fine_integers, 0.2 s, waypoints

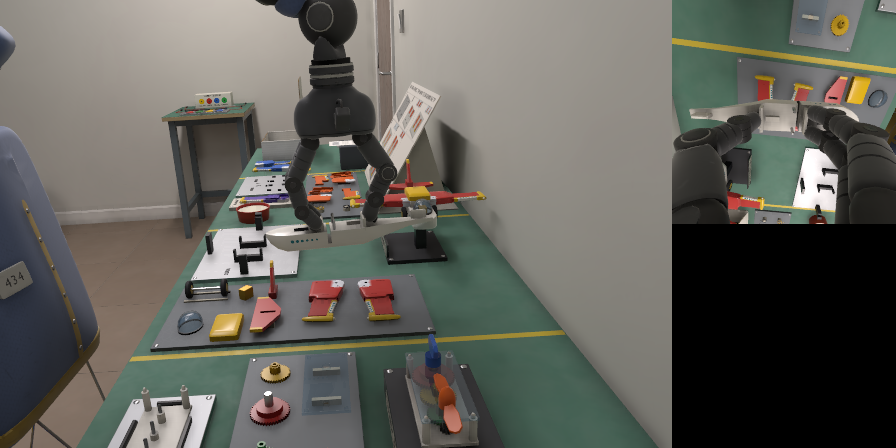R 688 -80 158, 1 -1 -100, -99 -12 -1, 58, tips 0 -42 176, 15 39 178, -15 39 178. Base. Camera 728 -858 398, -6 95 -32, 100 4 -6
68807,-7959,15808,-23514,20811,-196,5831,0,-4151,17589,1517,3931,17785,-1517,3929,17789,0,0,0

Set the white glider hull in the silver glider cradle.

65752,-4024,15099,-25659,18141,-52,4374,0,-1996,17098,1517,2215,17458,-1517,2210,17464,0,-9,-2
